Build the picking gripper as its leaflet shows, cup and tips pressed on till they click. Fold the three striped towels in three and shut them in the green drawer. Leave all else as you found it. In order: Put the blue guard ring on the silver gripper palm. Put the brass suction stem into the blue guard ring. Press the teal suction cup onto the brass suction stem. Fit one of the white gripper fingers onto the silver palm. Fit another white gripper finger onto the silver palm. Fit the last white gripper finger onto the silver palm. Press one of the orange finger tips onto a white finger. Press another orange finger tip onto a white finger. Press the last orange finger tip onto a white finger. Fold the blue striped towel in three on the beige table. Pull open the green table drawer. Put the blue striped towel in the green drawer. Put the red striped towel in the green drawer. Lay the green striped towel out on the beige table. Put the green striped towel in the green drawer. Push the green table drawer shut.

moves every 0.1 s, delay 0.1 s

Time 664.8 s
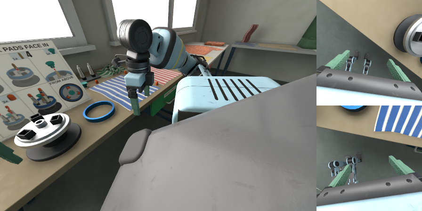C538 R485562335500600500519500598110e541542374 L423556264500600500519500598110e427534194 E422538

hold
E510495
E534484
E567468
E599452
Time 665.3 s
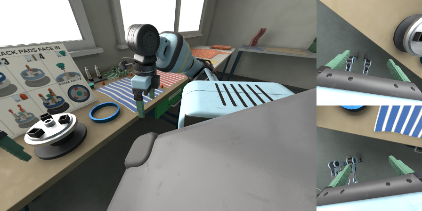C536 R493563336500600500527500596110e552543370 L426557270500600500527500596110e424534200 E426536

E620441
E626438
E617443
E591456
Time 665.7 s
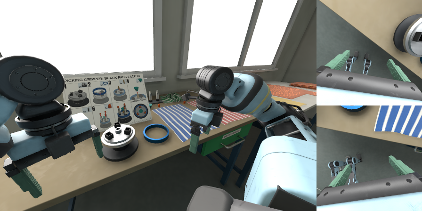C522 R544567324500600500571500571110e613547325 L453562300500600500571500571110e418539240 E455522

E555473
hold
hold
hold
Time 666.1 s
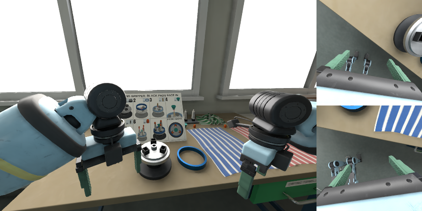C515 R566570310500600500586500551110e633550294 L472564309500600500586500551110e423541260 E470515

hold
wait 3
R500496500e500496499 L500496500e500496499
R500490500e501490499 L500490500e502490498
R500484499e501482497 L501483499e503484497
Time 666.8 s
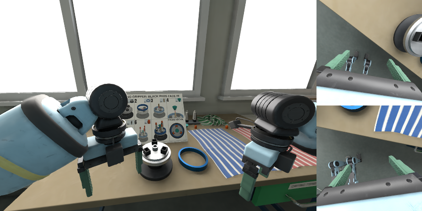C514 R566569309500600500586500550110e633549293 L472564309500600500586500551110e423541260 E470515

R500479499e502476496 L501479499e504479496
R500476500500500500500e502471496 L500475500e504476496
R500474501e502470496 L500474500501500500500e505477496
R500479500e502475496 L500479500e503481497
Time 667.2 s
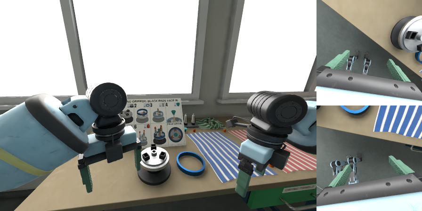C514 R565569312500600500586500550110e632547294 L471563311500600500586500551110e423541261 E470515

R500482500e502478497 L500481500e503481497
R500480500501500500500e502476496 L500480500e503479497
R500478500e502473496 L500479500e504478498
R500477500e502471496 L500477500e504477498
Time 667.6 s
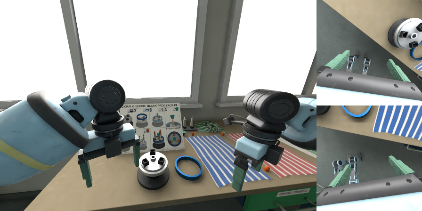C514 R564569314500600500586500550110e632545295 L470562313500600501586499550110e423541262 E470515

R500479500e502473496 L500478500e504478498
R500478500e501472496 L500479500e503478498
R500481500e501475496 L500482500e503480498
R500483500e501477496 L499483500e503482498
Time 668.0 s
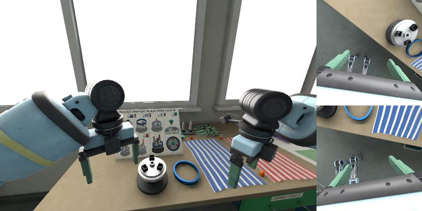C514 R563568316500600500586500551110e631542295 L469562315500600501586499551110e423541263 E470515

R500483501e501477496 L500483500e503484498
R500484501e501478497 L500484500e503484499
R500485500e502476496 L500485500e503483498
R500488500e502477496 L500489501499500500500e502484498
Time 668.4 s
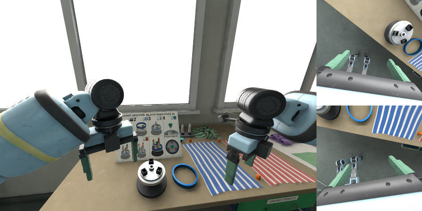C514 R562568318500600500586500550110e631539295 L468562317500600501586499551110e423541264 E470515

R499494500499500500500e500485498 L499496501
Re500494499
hold
hold
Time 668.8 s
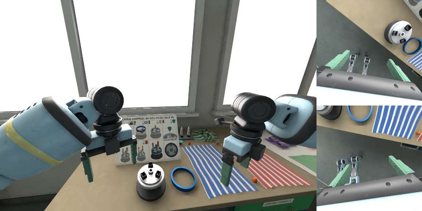C514 R560571319500600499586500550110e630538295 L466566319500600499586500551110e423543265 E470515

hold
hold
B500499499
B502496497
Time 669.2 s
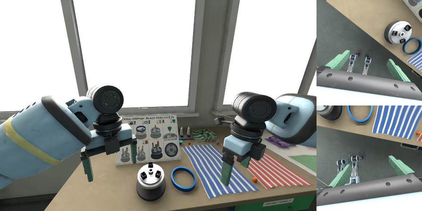C514 R560571319500600499586500550110e630538295 L466566319500600500586500551110e423543265 E470515

R501500500 B504492494
L501500501 B505488490
B507483486
B509479483
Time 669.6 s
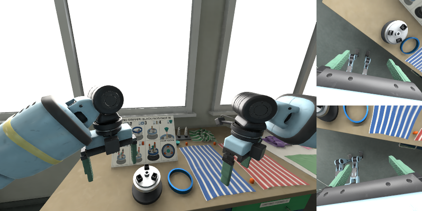C514 R561571319500600500586500550110e629539295 L466565319500600500586500551110e422543264 E470515

B510476481
B511473478
B512470476
B513468474
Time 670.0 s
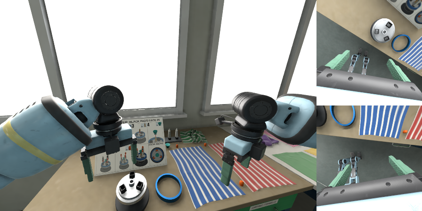C514 R561571319500600500586500550110e628539295 L466565319500600500586500551110e421543263 E470515

B514466473
B514465471
B515463470
B515462470
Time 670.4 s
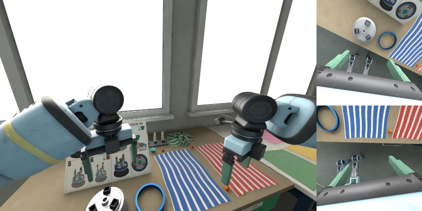C514 R561571319500600500586500550110e628539295 L466565319500600500586500551110e421543262 E470515

B515462470
B515463470
B514464471
B514466472
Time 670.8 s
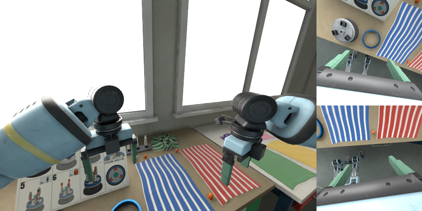C514 R561571319500600500586500550110e628539295 L466565319500600500586500551110e421543262 E470515

B513468473
B512470475
B511472478
B510475481
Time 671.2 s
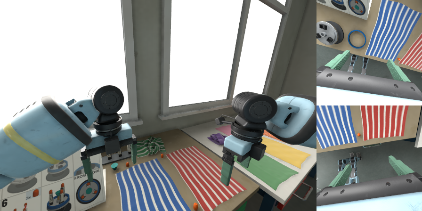C514 R561571319500600499586500550110e628539295 L466565319500600500586500551110e421543263 E470515

B509479483
B508483486
B506487489
B504491492
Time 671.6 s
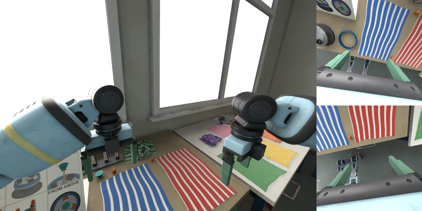C514 R561571319500600499586500550110e629539295 L466565319500600500586500551110e422543264 E470515

B502495495
hold
hold
hold
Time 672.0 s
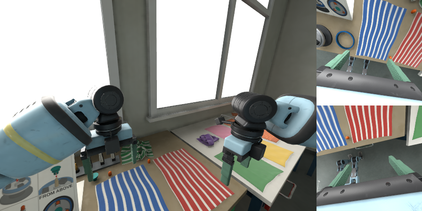C514 R561571319500600499586500550110e630539295 L466565319500600500586500551110e423543265 E470515

hold
hold
E507507
E530527
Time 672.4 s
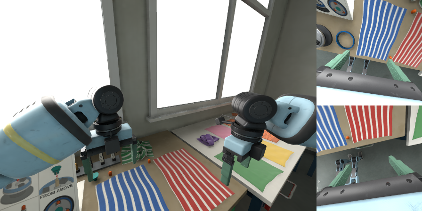C514 R561571319500600500586500550110e630539295 L467565319500600500586500550110e423543265 E470515

E561555
E588579
E598588
E586577
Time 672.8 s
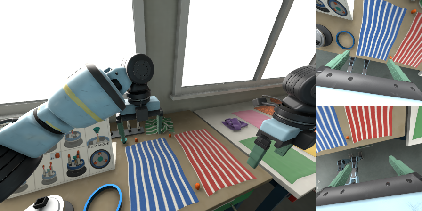C528 R582566302500600500597500526110e643534260 L491561326500600500597500526110e434538285 E485529

E557551
hold
hold
hold
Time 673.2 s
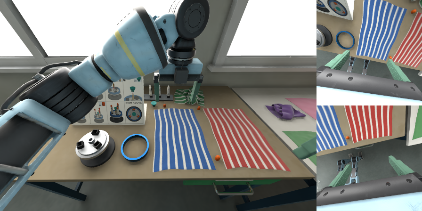C541 R596563282500600500600500502110e645530227 L514557327500600500600500502110e449534301 E500542

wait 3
E500502
E500517
E500545
E500574
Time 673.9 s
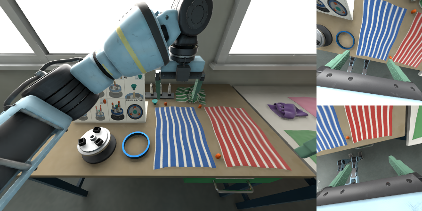C542 R597562281500600500600500501110e645530226 L515557327500600500600500501110e450534302 E500543

E500590
E500585
E500559
hold
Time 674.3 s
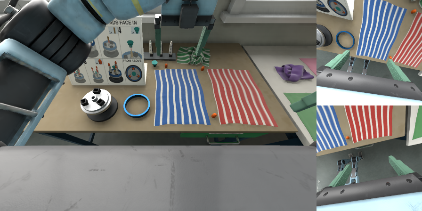C562 R596557287500600500600500502110e645525232 L514552332500600500600500502110e449529306 E500563

hold
hold
hold
hold
hold
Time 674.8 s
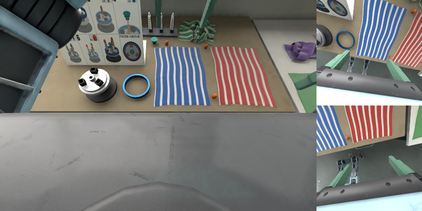C568 R596556288500600500600500502110e645524234 L514551334500600500600500502110e449528308 E500569

L497504500500499500497
L494509500500497500489e491500502
L491515500500495500500e484501502
L487520499500493500488e477503502
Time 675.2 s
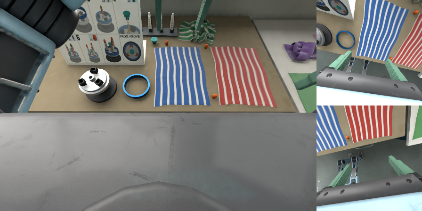C568 R596556288500600500600500502110e645524233 L512553334500600500600500505099e447528308 E500569

L482527498500491500500e471502502
L479533498500489500488e467503501
L478533499500489500500e470501500
L478534499500489500488e471506499
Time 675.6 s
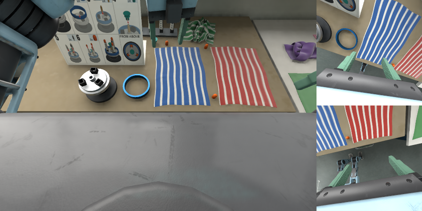C568 R596556288500600500600500502110e645524234 L504566333500600500598500520075e435529309 E500569

L478533499500489500500e472512498
L478535498499489500488e475517498
L478535498499489500500
L479533499500489500492
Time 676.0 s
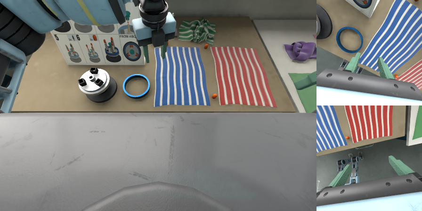C568 R596556288500600500600500502110e645524233 L494581332500600500593500536051e423534308 E500569

L481528499501490500500
L485524499500492500497
L490517499500494500500
L494511500500497500500
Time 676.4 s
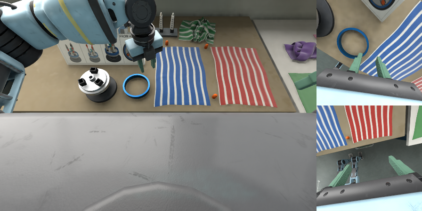C568 R596556288500600500600500502110e646524233 L487593331500600500587500549040e415541306 E500569

L497505500500499500500
hold
hold
L499503500
L499508499500499500497
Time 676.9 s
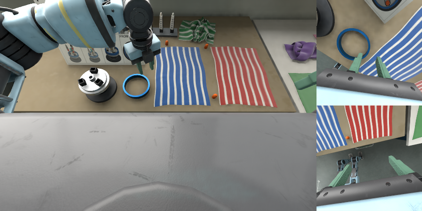C568 R596556288500600500600500502110e645524233 L486595331500600500586500551040e413543306 E500569

L499514499
L499518499500500500497
L499520499e499506499
L498519499
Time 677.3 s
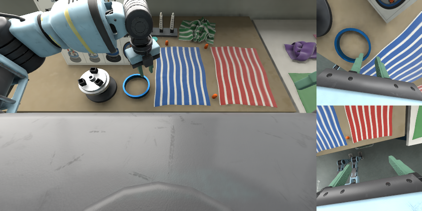C568 R596556288500600500600500502110e645524233 L485601331500600500586500551035e413546305 E500569

L499514499
L499510499
L500505500
hold
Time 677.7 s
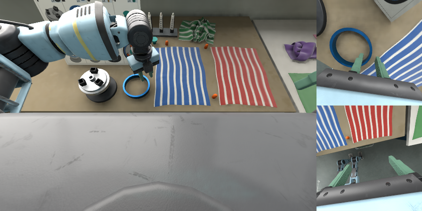C568 R596556288500600500600500502110e645524234 L485607331500600500586500551035e412548305 E500569

hold
L501502500
L501506500500500500496
L501511499
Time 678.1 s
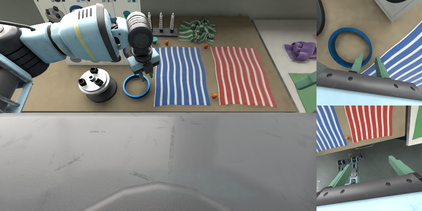C568 R596556288500600500600500502110e645524234 L485609331500600500586500551035e413549305 E500569

L502513499
L502511499
L501507500
L500504500
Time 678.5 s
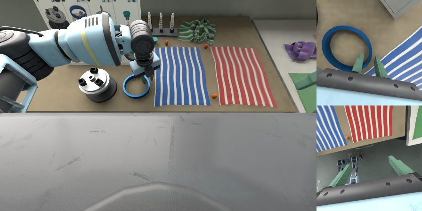C568 R596556288500600500600500502110e645524233 L485613330500600500586500551031e413552305 E500569

hold
hold
hold
L500500500500500499493
hold
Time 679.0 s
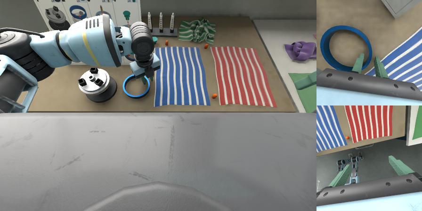C568 R596556288500600500600500502110e645524234 L485614330500600500586500551031e414552305 E500569

hold
L500500500500500500493
hold
L500500500500500500494
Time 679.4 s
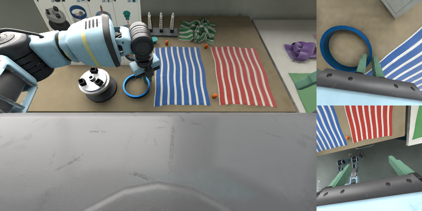C568 R596556288500600500600500502110e645524234 L485614330501600500586499551017e413552304 E500569

hold
L500500500500500500497
hold
L500500500500500500497
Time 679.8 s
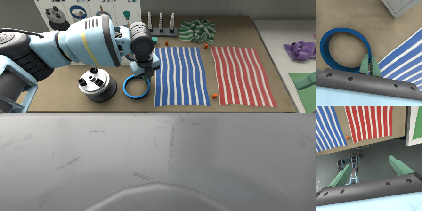C568 R596556288500600500600500502110e645524234 L485614330501600500586499551007e413552304 E500569

hold
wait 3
L500495500
L500489500
L500480501
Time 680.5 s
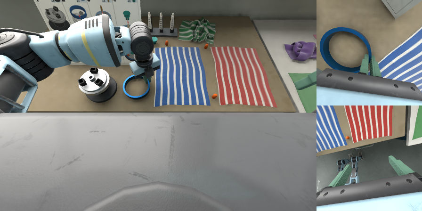C568 R596556288500600500600500502110e645524233 L485614330501600500586500551007e413552304 E500569

L500472501
L499466500
L498463500e499478502
L495464500
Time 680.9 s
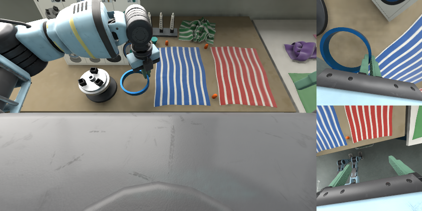C568 R596556288500600500600500502110e645524233 L485602330501600500586499551007e412547305 E500569

L490469499500500501500
L483476499
L476483499
L469491499
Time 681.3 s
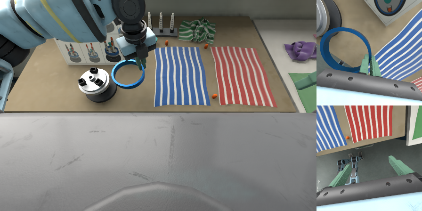C568 R596556288500600500600500502110e645524233 L481588330500600500586499551007e408539304 E500569

L463496498
L461498498e469497484
L461498498499500501500e470496483
L461498498e470498481
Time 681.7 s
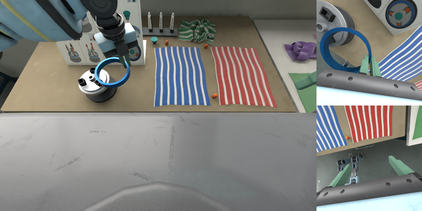C568 R596556288500600500600500502110e646524233 L465586329501600500586499551007e395538298 E500569

L461499498
L465498499
L471499498
L479499499500501501500
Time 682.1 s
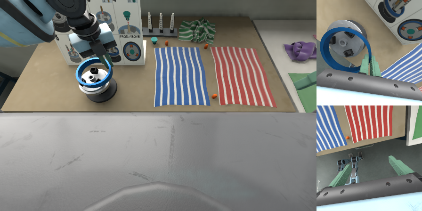C568 R596556288500600500600500502110e646524234 L449585328500600500586500551007e383538289 E500569

L486499499
L493499500
hold
hold
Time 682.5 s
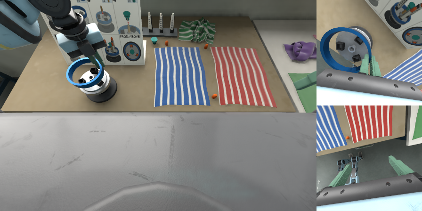C568 R596556288500600500600500502110e646524234 L442585328500600500586500550007e379539285 E500569

hold
L500502499
L500505499
L499509500
